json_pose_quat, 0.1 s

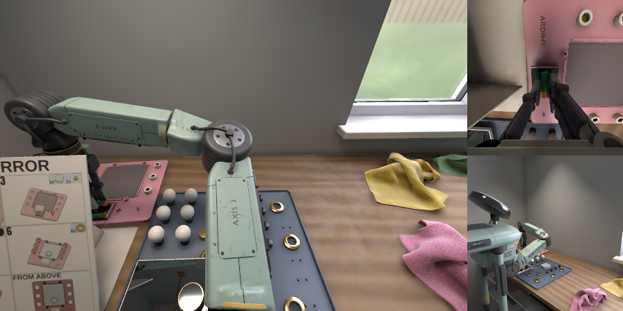R 589 369 66, 0 0 -100, 100 9 0, 13. Base. Camera 244 0 444, 83 0 -56, 0 -100 0
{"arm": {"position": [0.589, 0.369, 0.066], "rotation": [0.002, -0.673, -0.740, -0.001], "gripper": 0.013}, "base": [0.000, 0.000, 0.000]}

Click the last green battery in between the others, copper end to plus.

{"arm": {"position": [0.589, 0.369, 0.061], "gripper": 0.008}}
